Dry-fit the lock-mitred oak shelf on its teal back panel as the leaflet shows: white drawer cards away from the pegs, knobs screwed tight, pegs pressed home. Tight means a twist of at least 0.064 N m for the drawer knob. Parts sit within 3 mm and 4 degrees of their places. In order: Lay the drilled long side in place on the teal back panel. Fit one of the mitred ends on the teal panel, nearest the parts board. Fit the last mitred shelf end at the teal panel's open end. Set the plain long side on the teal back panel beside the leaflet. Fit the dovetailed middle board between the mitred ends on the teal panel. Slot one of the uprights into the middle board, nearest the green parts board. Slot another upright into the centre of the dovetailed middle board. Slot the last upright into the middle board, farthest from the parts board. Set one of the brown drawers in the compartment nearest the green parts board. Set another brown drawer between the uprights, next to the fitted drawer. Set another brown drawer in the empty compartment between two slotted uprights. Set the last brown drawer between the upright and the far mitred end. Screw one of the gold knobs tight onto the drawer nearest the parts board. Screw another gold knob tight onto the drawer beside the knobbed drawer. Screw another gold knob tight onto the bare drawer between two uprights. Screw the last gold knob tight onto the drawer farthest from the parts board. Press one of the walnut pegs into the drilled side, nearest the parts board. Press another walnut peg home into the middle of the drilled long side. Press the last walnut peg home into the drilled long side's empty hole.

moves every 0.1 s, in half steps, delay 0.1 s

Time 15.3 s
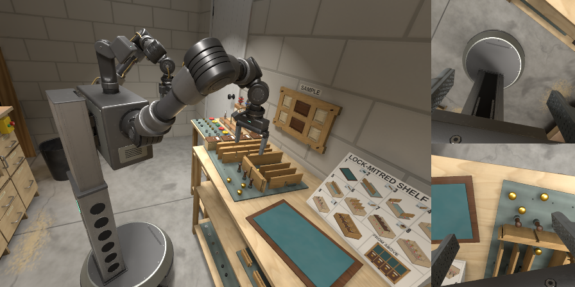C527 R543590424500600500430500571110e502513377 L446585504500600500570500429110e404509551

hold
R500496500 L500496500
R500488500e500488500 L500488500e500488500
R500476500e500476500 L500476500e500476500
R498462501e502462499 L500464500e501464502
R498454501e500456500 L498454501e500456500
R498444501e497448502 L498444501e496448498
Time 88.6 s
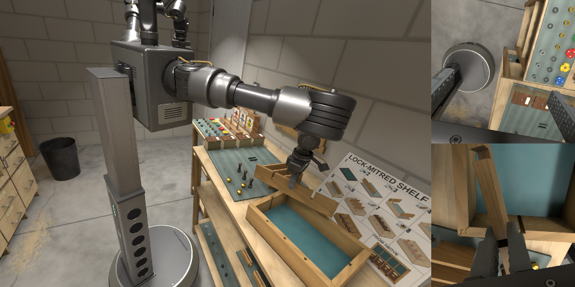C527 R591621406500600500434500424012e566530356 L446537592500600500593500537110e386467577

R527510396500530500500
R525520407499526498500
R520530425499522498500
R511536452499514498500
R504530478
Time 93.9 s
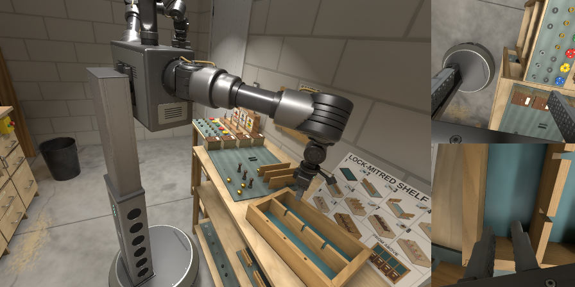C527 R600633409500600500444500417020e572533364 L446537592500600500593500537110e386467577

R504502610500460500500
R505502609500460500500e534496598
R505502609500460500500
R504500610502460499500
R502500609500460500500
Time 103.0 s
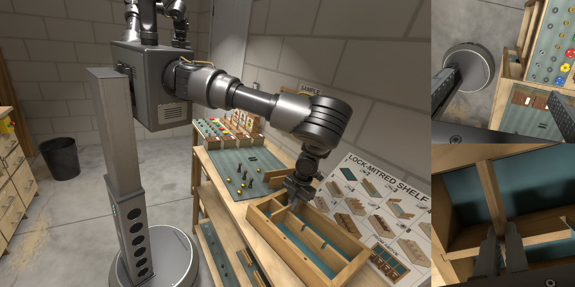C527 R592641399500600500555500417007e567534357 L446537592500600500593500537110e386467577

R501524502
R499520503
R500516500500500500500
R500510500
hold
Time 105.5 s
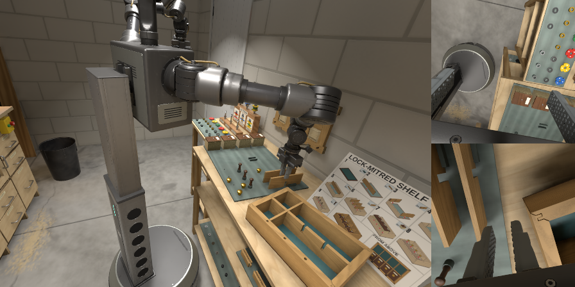C527 R595634444500600500541500409020e582533394 L446537592500600500593500537110e386467577

R507512594502510499500
R504520572502508499500
R503528551
R502526528500502500500
hold
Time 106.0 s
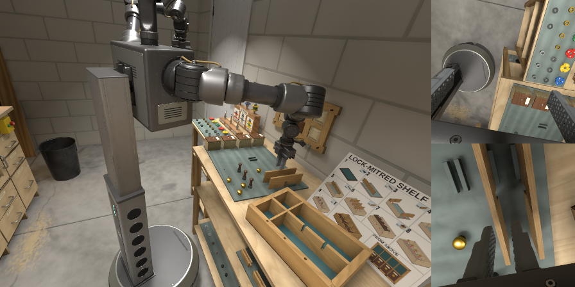C527 R596638465500600500534500406020e582538414 L446537592500600500593500537110e386467577

hold
hold
hold
hold
hold
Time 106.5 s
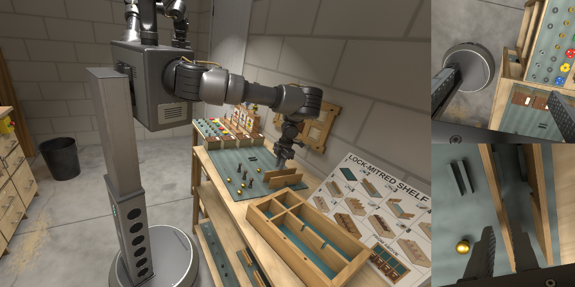C527 R596639467500600500534500406020e582539416 L446537592500600500593500537110e386467577

R500512500
R500524500
R500534500
R501534502
R500534500
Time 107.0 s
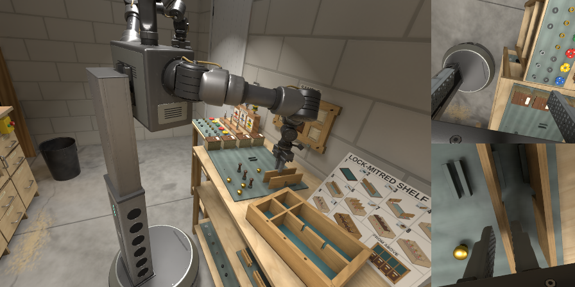C527 R597644467500600500534500406020e582541417 L446537592500600500593500537110e386467577

R500528500
R500518500
hold
hold
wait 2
R500498500500500500480
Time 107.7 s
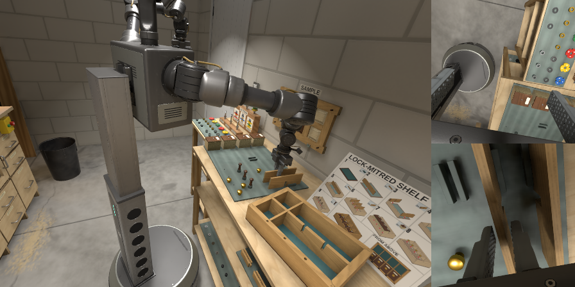C527 R596649467500600500534500406020e581545419 L446537592500600500593500537110e386467577

hold
hold
hold
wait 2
R500498500
R500480500e502478496
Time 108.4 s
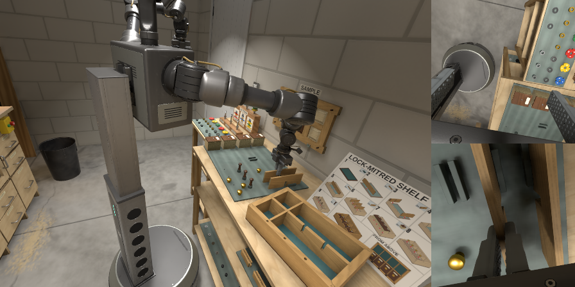C527 R596649467500600500534500406007e581545419 L446537592500600500593500537110e386467577

R499456498
R499424491
R497404478500498500500
R498398453
R496408428500494500500
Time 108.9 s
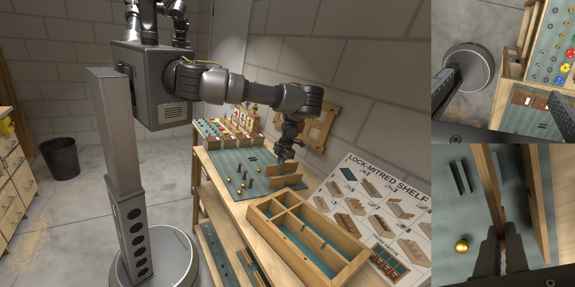C527 R596636465500600500535500406007e583536414 L446537592500600500593500537110e386467577

R497430406501492502500
R498450391501492502500
R497470380498492501500
R496482378498492501500
R495494376500490500500
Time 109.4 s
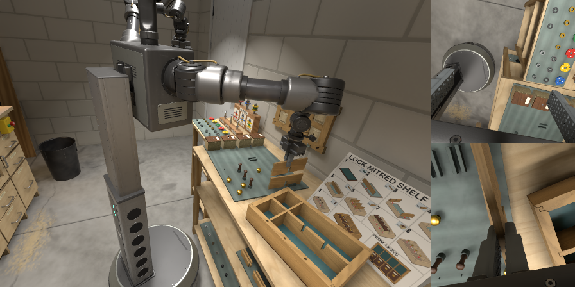C527 R596620443500600501540500408007e581527389 L446537592500600500593500537110e386467577

R494502379500490500500
R496508378500492500500
R495510376500492500500
R495512376500492500500
R496512378497490499500
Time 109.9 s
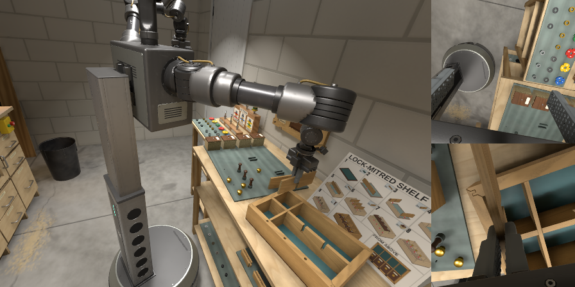C527 R595620413500600501547501412007e570528362 L446537592500600500593500537110e386467577

R496512382497492499500
R495512391500492500500
R495516402500494500500
R497522416500494500500
R499528441
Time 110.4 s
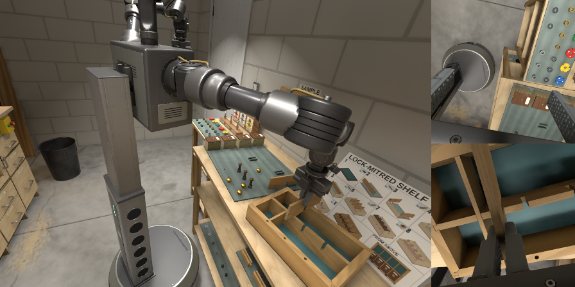C527 R594624385500600500553500415007e557531344 L446537592500600500593500537110e386467577

R500530460500496500500
R499520481
hold
hold
hold
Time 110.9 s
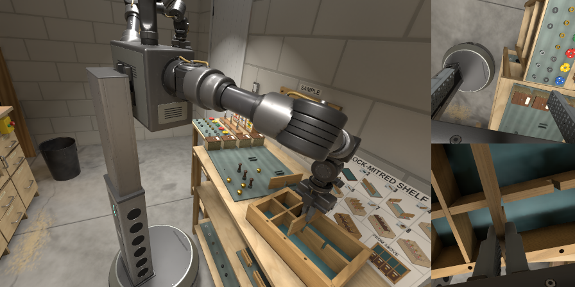C527 R594629376500600500555500417007e553532340 L446537592500600500593500537110e386467577

R500502500
R500506500
R500510500
R501512502
R500512500
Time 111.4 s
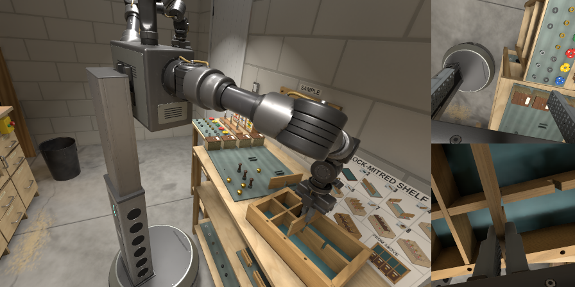C527 R594631376500600500555500417007e553532341 L446537592500600500593500537110e386467577

R500512500
R500510500
R500510500
R500510500
R500512500
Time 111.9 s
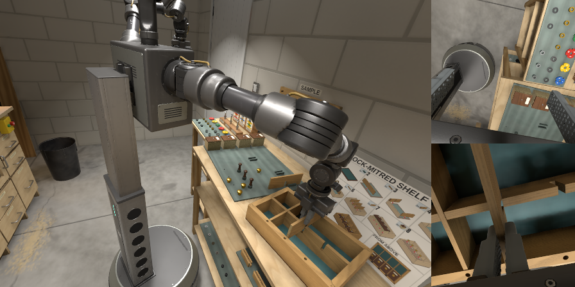C527 R594633376500600500555500417007e555532342 L446537592500600500593500537110e386467577

R500512500
R500512500
R500510500
R498510501
R498512501
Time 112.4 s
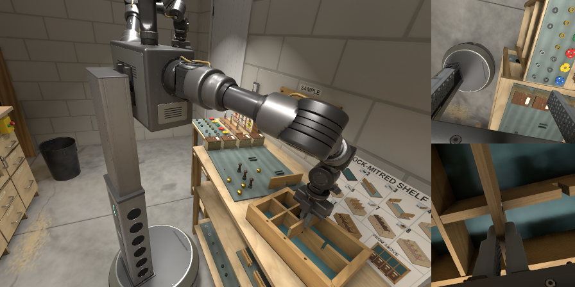C527 R594637376500600500555500417007e556533343 L446537592500600500593500537110e386467577

R500512500
R500512500
R500510500
R500510500
R500510500
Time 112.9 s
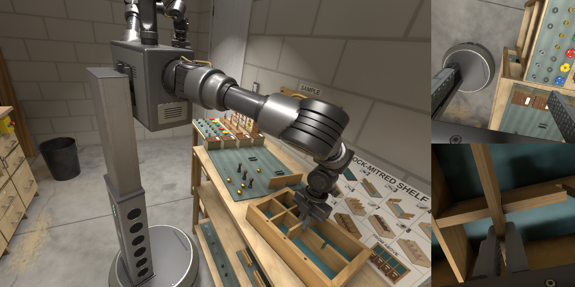C527 R594640376500600500555500417007e557533344 L446537592500600500593500537110e386467577

R500510500
R498506501
hold
hold
hold
R500510500
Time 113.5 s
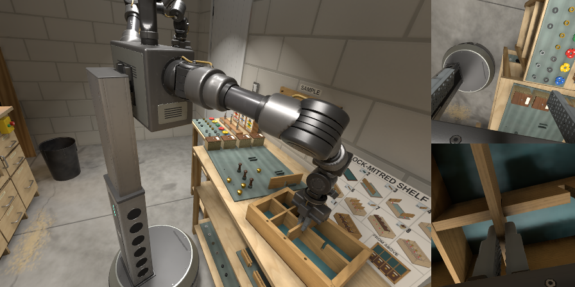C527 R594641376500600500555500417007e557533344 L446537592500600500593500537110e386467577

R500522500
R500528500
R502524499
R502520499499500498500
R500516500
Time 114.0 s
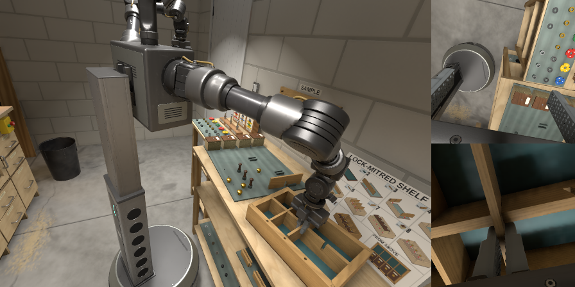C527 R594645376500600500555500417007e559535347 L446537592500600500593500537110e386467577

R498510501
hold
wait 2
R500500500500500500500
hold
hold
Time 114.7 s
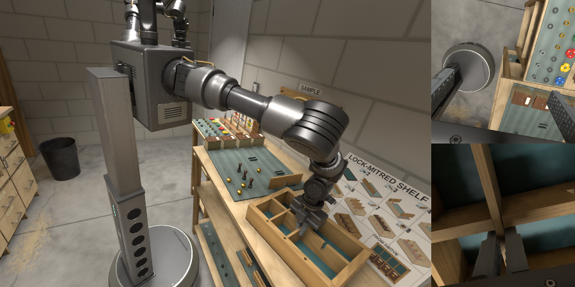C527 R594648376501600500555499417007e560535348 L446537592500600500593500537110e386467577

hold
R500500500500500500513
hold
hold
hold
R500492500
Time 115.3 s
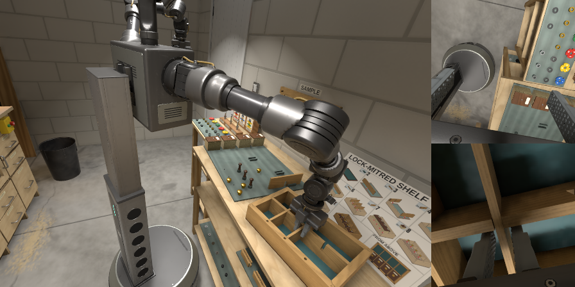C527 R594648376500600500555499417020e560535348 L446537592500600500593500537110e386467577

R500474500
R499454503501500502500
R499438510501502502500
R502438528
R505454554500504500500
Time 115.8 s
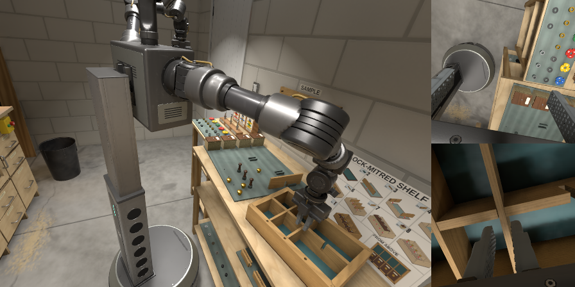C527 R594639377500600500555500416020e557533345 L446537592500600500593500537110e386467577

R508472581500506500500
R511488603500510500500
R511494615500510500500
R510500620498510501500
R510500620500510500500e558500591
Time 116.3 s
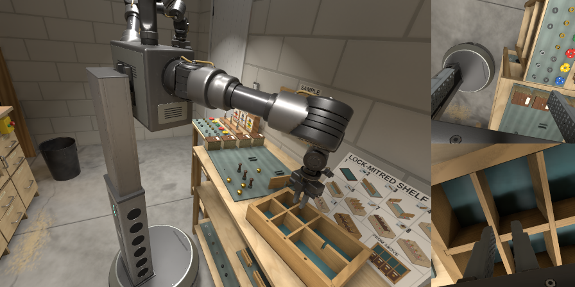C527 R596633399500600500549500413020e565533353 L446537592500600500593500537110e386467577

R510502620500512500500
R510500620500510500500
R510502620500510500500
R510502620500510500500
R511504615500510500500
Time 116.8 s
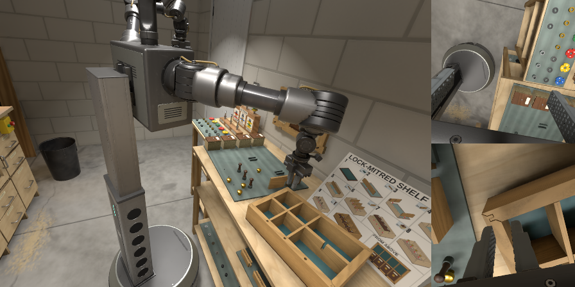C527 R599634428500600500541500409020e577534377 L446537592500600500593500537110e386467577

R509506604500510500500
R509510593502508499500
R506514578502506499500
R505524554500504500500
R502526532500504500500
